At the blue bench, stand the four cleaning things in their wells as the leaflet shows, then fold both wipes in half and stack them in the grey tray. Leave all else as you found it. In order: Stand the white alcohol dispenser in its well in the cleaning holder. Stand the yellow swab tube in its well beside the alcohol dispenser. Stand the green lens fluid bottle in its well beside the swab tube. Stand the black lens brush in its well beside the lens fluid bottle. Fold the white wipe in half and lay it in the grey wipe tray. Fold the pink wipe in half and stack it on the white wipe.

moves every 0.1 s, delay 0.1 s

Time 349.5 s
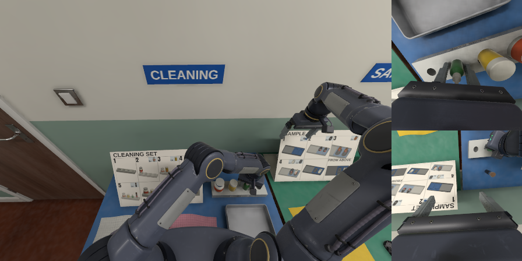C545 R610623362500600508400500497110e584546285 L566692334501600503407500536040e505589308

L499497499
L499487499
L499475500501500500513
L499464506502499500500
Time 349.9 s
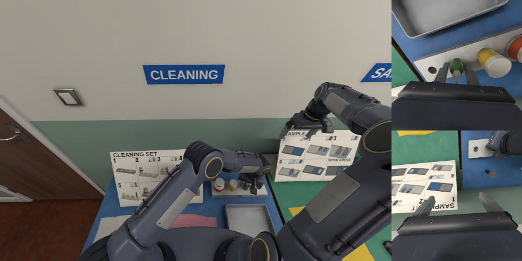C545 R610623362500600508400500497110e584546285 L566689334502600503407500536047e504588307

L498458514504498499500
L496462526508497497500
L495467535511496497500
L495469540512495496500
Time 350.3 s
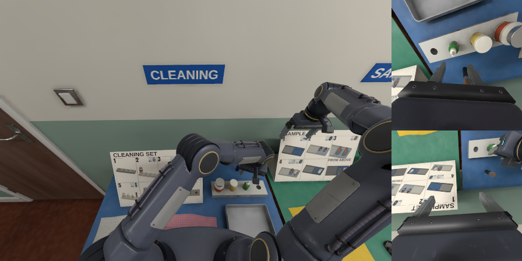C545 R610623362500600508400500497110e584546285 L565672343504599512406500533053e500578305

L496470541512495496500
L495474540513495496500
L496481537513495496500e497497502
L497505526509497497500e501508506
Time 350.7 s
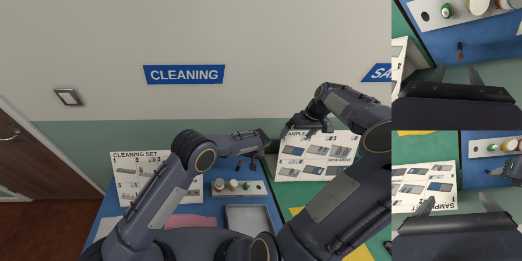C545 R610623362500600508400500497110e584546285 L563660361508595531403500525053e497573304

L497528514
L498533505
L499523501
L499512498
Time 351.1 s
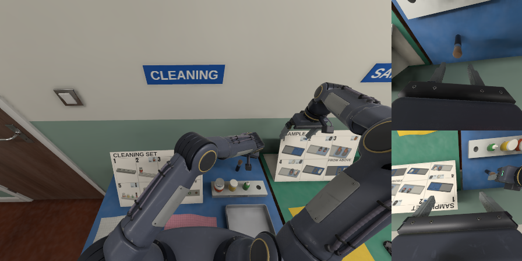C545 R610623361500600508400500497110e584546285 L562671367509593536403500524053e499579307

hold
hold
hold
L499511497
L499524494
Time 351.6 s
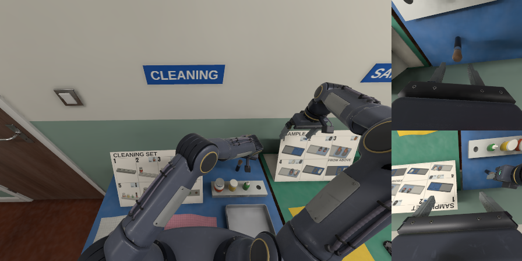C545 R610623361500600508400500497110e584546285 L562673367509593536403500524053e500580307

L499534493
L499537495
L499533496
L499523498
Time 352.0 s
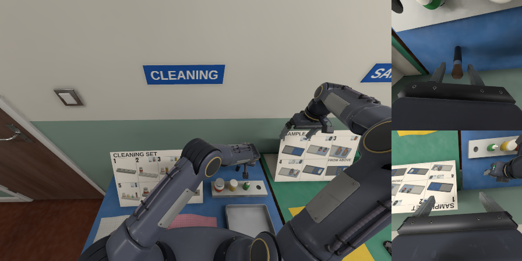C545 R610623362500600508400500497110e584546285 L562686365509593536403500524053e503587308

L499511499
hold
L499499499
L499499499500500500460
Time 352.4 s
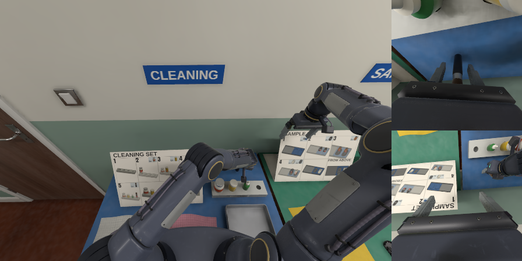C545 R610623362500600508400500497110e584546285 L562693365509593536403500524053e505591308

L499499499500500500460
L499499499500500500460
L499499499501500500460
L499499499501500500466
hold
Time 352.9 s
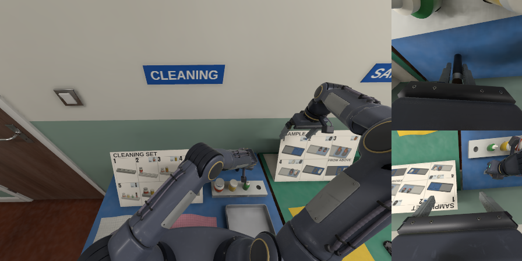C545 R610623361500600508400500497110e584546285 L562693365509593536403500524021e505591308

L500498498
L503489494500502500500
L508480487500504500500
L516478476500508500500
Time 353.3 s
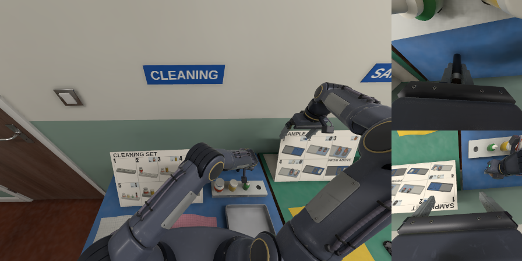C545 R610623361500600508400500497110e584546285 L563691364509593536403500525021e505590307

L523480466500513500500
L526480461500514500500
L527480460499514500500
L526480461499514500500
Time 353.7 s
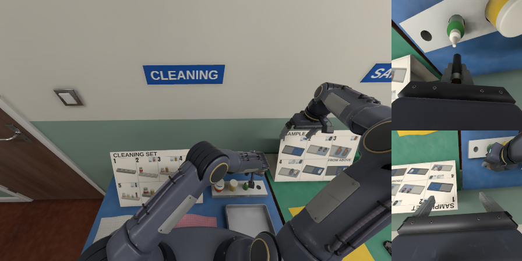C545 R610623361500600508400500497110e584546285 L573682351515593535409500541021e507582301

L524483464500514500500
L518493473500510499500
L508505485500505499500
L503507494
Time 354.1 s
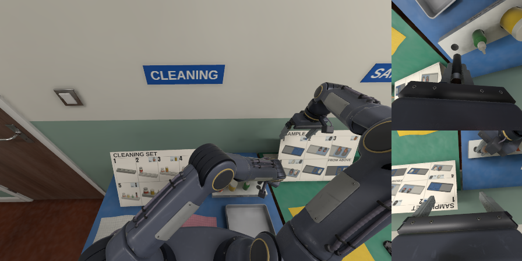C545 R610623362500600508400500497110e584546285 L583676336521593531418500557020e509579296

L500502498
L499499499500500500500
hold
L499500499
L498507500
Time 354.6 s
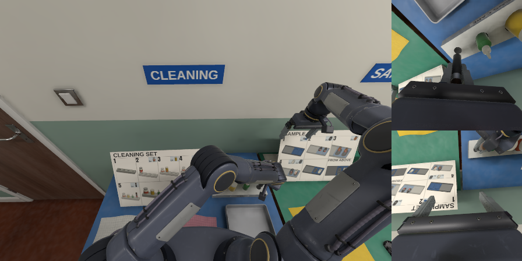C545 R610623362500600508400500497110e584546285 L584678335522593530419500559020e509580296

L498513500
L498515499
L499515499
L499514499
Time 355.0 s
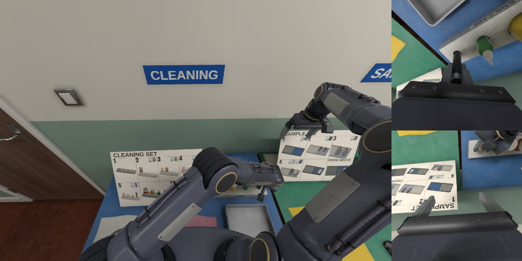C545 R610623362500600508400500497110e584546285 L584683335522593530419500559020e511582296

L499513499
L499513499
L499512499
L499506499
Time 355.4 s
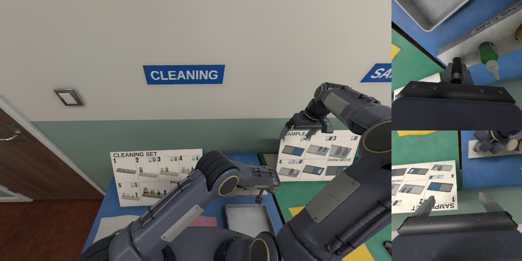C545 R610623362500600508400500497110e584546285 L584690335522593530419500559020e513587296

L499501499
hold
hold
R499499490500500500460 L499500499500500500517
R499499481500500500460 L498498498
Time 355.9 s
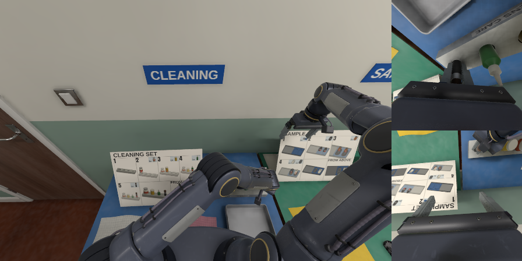C545 R610623362500600508400500497110e584546285 L584692335522593530419500559020e513588296

R500498473501500500460 L496488495e495491501
R500499470501500500460 L495477489500500500539e492481498
R499499473500500500466 L496470479
R499499481 L499472469
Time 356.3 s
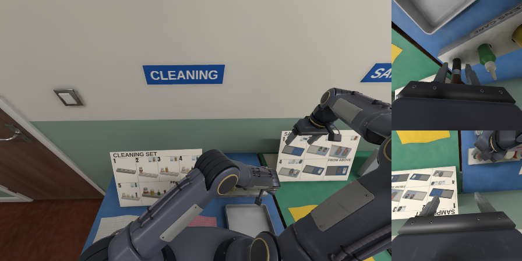C545 R610623351500600509400500497080e583542276 L583687333522593530419500559049e511583296

R500499490 L503482469
L505494476
L503499487
hold
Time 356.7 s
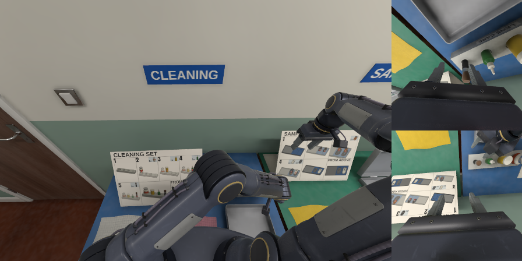C545 R611623347500600509400500497060e582541272 L584679321522593530419500559059e512575289

hold
hold
hold
B493500500
B482500500
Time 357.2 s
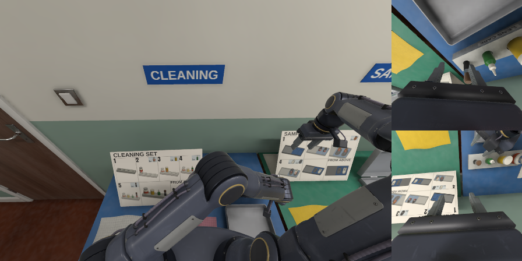C545 R611623347500600509400500497060e582541272 L584679320522593530419500559059e512575288

B469500500
R499497495 B458501499
B449501499
B442501499
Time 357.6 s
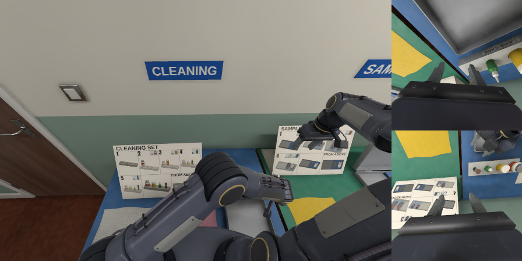C545 R611623346500600509400500497060e582540271 L584679319522593530419500559059e512575287

B438501499
L499500499 B437501499
B440500499
B444500499
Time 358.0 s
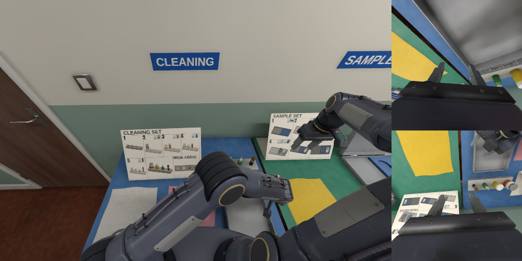C545 R611623347500600509400500497060e582541272 L584679320522593530419500559059e512575288

B452500499
B461501499
B474501500
B486500500
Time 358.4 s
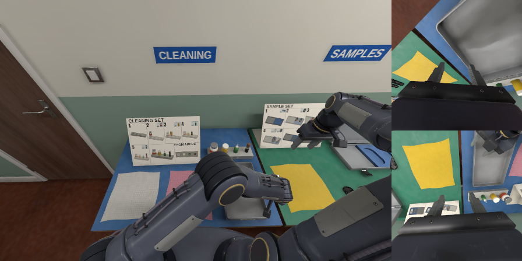C545 R611623347499600509400500497060e582541273 L584679321522593530419500559059e512575289

hold
hold
hold
hold
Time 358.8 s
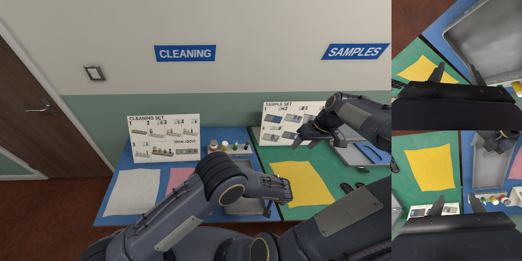C545 R611623347499600509400500497060e582541272 L584679320522593530419500559059e512575288

hold
hold
hold
L486500502499499500500
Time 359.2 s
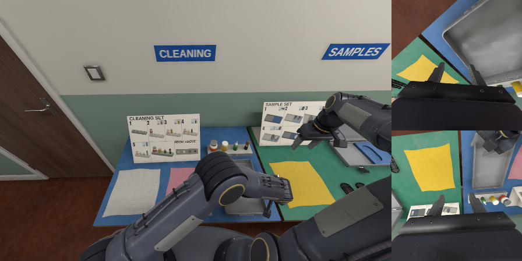C545 R611623347500600509400500497060e582541272 L584679320522593530419500559059e512575288

R497500498 L472501505498497500500
R485503496 L459501508498495501500
R471507494 L451502510497494501500
R459512492 L447502511497494501500
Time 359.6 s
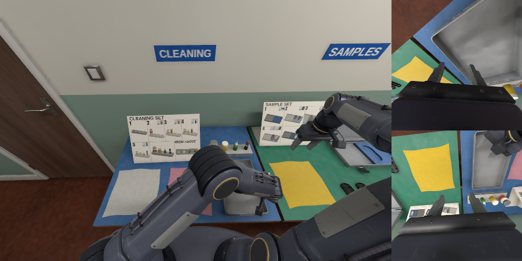C545 R608624346499600509400500497060e582540271 L574680322520594529417501555059e507570289

R452515490499500500500 L449502511497494501500
R449516489 L448502511497494501500
R447516489 L448503511497494501500
R447516489 L448503510497495502500
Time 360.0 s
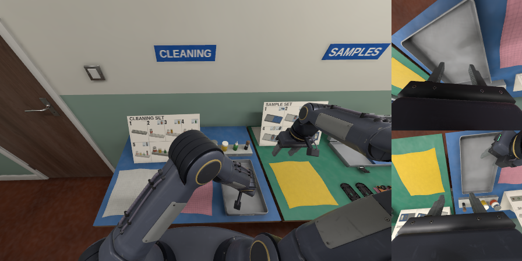C545 R589631342500600508400500497060e580538268 L551681327517595526412503547059e498562294

R449516490499499500500 L449502510496495502500
R449516490 L449502511496494501500
R448516490 L449503511497494501500
R447516489 L448502510497494501500e469495515
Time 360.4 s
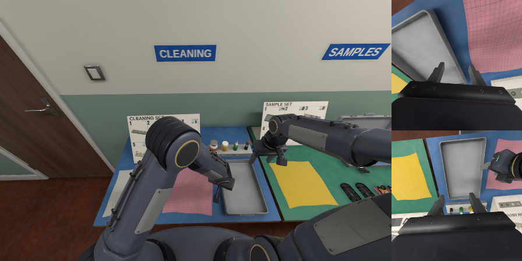C545 R566638338500600507400500496060e578538269 L529682332513597522408503540059e486558300

R448516489499500500500 L448502510497494501500e465497517
R448516489 L448503511497494501500
R449516490 L449503511497494502500
R449516489499500501500 L449502511497494502500
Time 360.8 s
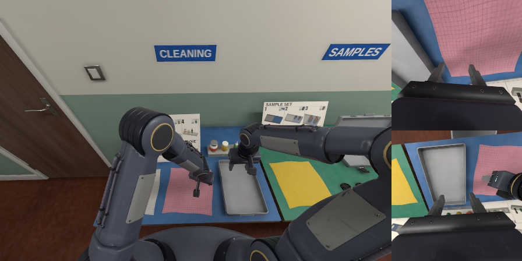C545 R543646334501600506400501496060e574538277 L506684337510598518405504531059e471556306

R447517489 L447502510497494501500
R448516490 L449502510497494501500
R448517489 L448502511497494501500
R449516489 L450502511497495501500
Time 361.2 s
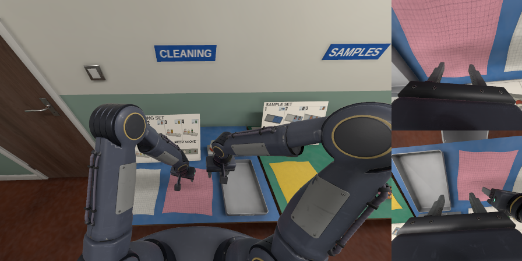C545 R521654329500600505400500496060e562540289 L483685342507599514402503522059e454556310

R449516490499500500500 L450502510497495501500
R450516490 L450502510497494501500
R450516490 L450502511497494502500
R450516489500499501500 L450502510497494502500
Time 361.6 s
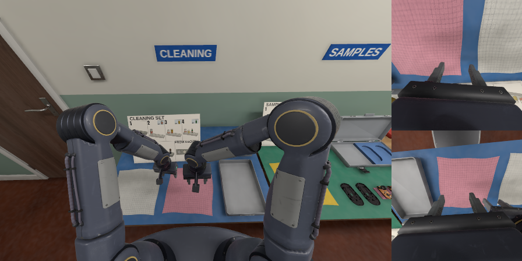C545 R498661325501600504400501496060e544545299 L461686347505599510401503513059e435559311

R449517489499499501500 L449502511497494501500
R449516490 L450502511497494501500
R449517489e459522508 L449502511497494501500e468513496
R450516489 L451502510497494501500e471514496
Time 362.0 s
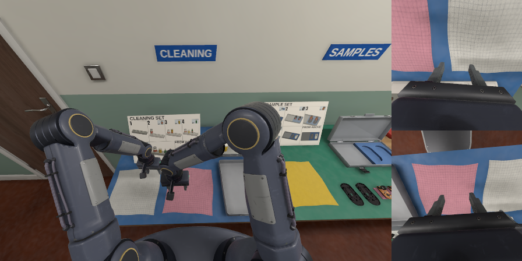C545 R476669320500600502400501495060e525552303 L438687352502600505400502504059e421563310

R449516490499500501500 L452502509497494502500e476514497
R449516490 L462501507497496502500
R451516490 L475501505498497501500
R452516489 L488500502
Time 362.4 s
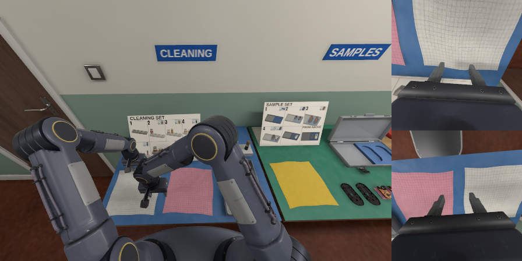C545 R453677316501600501400501495060e508563304 L418688356500600500400500496059e410568308

R451516490
R449517489499499501500 L501498500
R452516490
R461513492
